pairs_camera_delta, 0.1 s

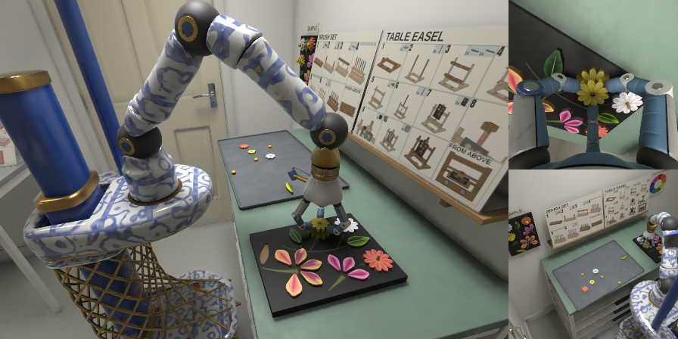R 165 142 609, 6 87 48, 97 -16 17, 40, tips 0 -28 132, 25 13 132, -25 14 132. Base. Camera 470, -6 -87 -49

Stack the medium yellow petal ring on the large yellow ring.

position x=+0 y=+3 z=+2 grip=-15 thumb thumb_x=+0 thumb_y=+11 thumb_z=-6 index index_x=-14 index_y=-7 index_z=-8 middle middle_x=+14 middle_y=-8 middle_z=-7 | base forward=+0 left=+0 turn_left=+0.0
